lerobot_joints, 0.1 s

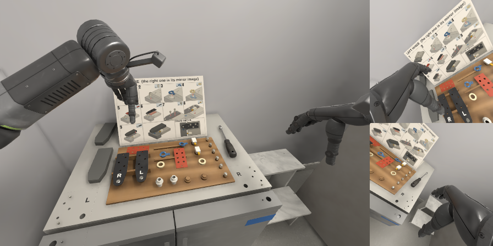R joints 45 120 -21 124 107 -59 23, 355 -416 224, 0 1 -100, 100 0 0, 96, tips 15 -12 123, 21 106 124, 4 106 125, -13 107 122, -28 104 102. L joints 104 17 -67 82 60 -98 57, 585 40 245, 0 0 -100, -100 0 0, 96, tips 15 12 123, 21 -106 124, 4 -106 125, -13 -107 122, -28 -104 102. Torso joints 221. Base. Head -13 28. Camera 139 -25 486, 80 -19 -57, -22 -98 2
{"right_j1.pos": 44.7, "right_j2.pos": 119.8, "right_j3.pos": -20.8, "right_j4.pos": 123.6, "right_j5.pos": 107.4, "right_j6.pos": -59.1, "right_j7.pos": 22.8, "right_grip.pos": 100, "right_thumb_x.pos": 15.0, "right_thumb_y.pos": -12.0, "right_thumb_z.pos": 123.1, "right_index_x.pos": 21.1, "right_index_y.pos": 105.6, "right_index_z.pos": 124.2, "right_middle_x.pos": 4.0, "right_middle_y.pos": 106.3, "right_middle_z.pos": 125.3, "right_ring_x.pos": -12.5, "right_ring_y.pos": 106.7, "right_ring_z.pos": 121.6, "right_little_x.pos": -28.2, "right_little_y.pos": 104.3, "right_little_z.pos": 102.2, "left_j1.pos": 104.0, "left_j2.pos": 17.0, "left_j3.pos": -66.7, "left_j4.pos": 82.1, "left_j5.pos": 60.1, "left_j6.pos": -98.4, "left_j7.pos": 57.0, "left_grip.pos": 100, "left_thumb_x.pos": 15.1, "left_thumb_y.pos": 12.0, "left_thumb_z.pos": 123.1, "left_index_x.pos": 21.1, "left_index_y.pos": -105.7, "left_index_z.pos": 124.2, "left_middle_x.pos": 4.0, "left_middle_y.pos": -106.2, "left_middle_z.pos": 125.3, "left_ring_x.pos": -12.5, "left_ring_y.pos": -106.9, "left_ring_z.pos": 121.5, "left_little_x.pos": -28.1, "left_little_y.pos": -104.4, "left_little_z.pos": 102.2, "t1.pos": 221.4, "forward.pos": 0.0, "left.pos": 0.0, "turn_left.pos": 0.0, "pan.pos": -12.7, "tilt.pos": 28.1}

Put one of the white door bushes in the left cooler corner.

{"right_j1.pos": 44.7, "right_j2.pos": 120.2, "right_j3.pos": -20.3, "right_j4.pos": 124.2, "right_j5.pos": 107.5, "right_j6.pos": -59.2, "right_j7.pos": 23.4, "right_grip.pos": 100, "right_thumb_x.pos": 14.9, "right_thumb_y.pos": -12.0, "right_thumb_z.pos": 123.1, "right_index_x.pos": 21.1, "right_index_y.pos": 105.6, "right_index_z.pos": 124.3, "right_middle_x.pos": 3.9, "right_middle_y.pos": 106.3, "right_middle_z.pos": 125.3, "right_ring_x.pos": -12.6, "right_ring_y.pos": 106.7, "right_ring_z.pos": 121.6, "right_little_x.pos": -28.2, "right_little_y.pos": 104.3, "right_little_z.pos": 102.2, "left_j1.pos": 103.9, "left_j2.pos": 17.8, "left_j3.pos": -66.5, "left_j4.pos": 83.0, "left_j5.pos": 60.3, "left_j6.pos": -98.5, "left_j7.pos": 57.1, "left_grip.pos": 100, "left_thumb_x.pos": 15.1, "left_thumb_y.pos": 12.0, "left_thumb_z.pos": 123.1, "left_index_x.pos": 21.1, "left_index_y.pos": -105.7, "left_index_z.pos": 124.2, "left_middle_x.pos": 4.0, "left_middle_y.pos": -106.2, "left_middle_z.pos": 125.3, "left_ring_x.pos": -12.5, "left_ring_y.pos": -106.9, "left_ring_z.pos": 121.5, "left_little_x.pos": -28.1, "left_little_y.pos": -104.4, "left_little_z.pos": 102.2, "t1.pos": 221.4, "forward.pos": 16.3, "left.pos": -30.9, "turn_left.pos": -0.9, "pan.pos": -12.7, "tilt.pos": 28.1}
